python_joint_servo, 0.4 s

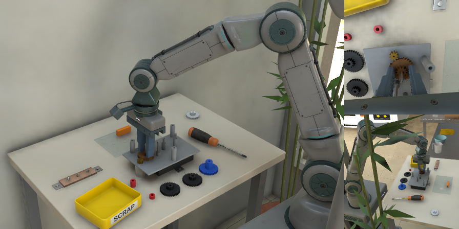R joints -25 19 14 104 -5 58 -51, 441 281 915, 0 0 -100, 100 4 0, 24. Torso joints 397. Camera -422 875 1617, 68 -54 -49, -61 -79 2
arm.servo_j([-0.442, 0.338, 0.238, 1.809, -0.093, 1.008, -0.897])
arm.gripper.move(0.024)
torso.move(0.397)

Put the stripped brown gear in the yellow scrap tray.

arm.servo_j([-0.442, 0.338, 0.239, 1.807, -0.094, 1.011, -0.896])
arm.gripper.move(0.000)
